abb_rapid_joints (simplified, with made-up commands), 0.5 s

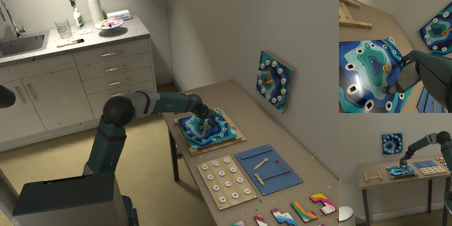R joints 57 22 96 26 0, 411 -513 42, -2 4 -100, 55 -84 -4, 49, tips 15 4 125, 15 93 126, 6 43 71. Torso joints 423. Base. Camera -504 -276 872, 79 -5 -61, -13 -99 -9
MoveAbsJ [57.0,21.8,96.1,26.2,-0.1], v10, fine, tool0;
g_MoveTo 48.5;
Set_thumb [15.5,4.5,124.6];
Set_index [15.1,93.0,126.0];
Set_middle [6.4,43.1,71.5];
Set_torso [422.7];
Set_base [0.0,0.0,0.0];

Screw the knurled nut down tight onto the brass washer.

MoveAbsJ [56.5,19.3,98.7,28.5,0.1], v50, fine, tool0;
g_MoveTo 53.1;
Set_thumb [15.6,0.1,124.2];
Set_index [15.1,92.6,124.8];
Set_middle [6.4,43.1,74.5];
Set_base [-0.1,0.0,0.0];
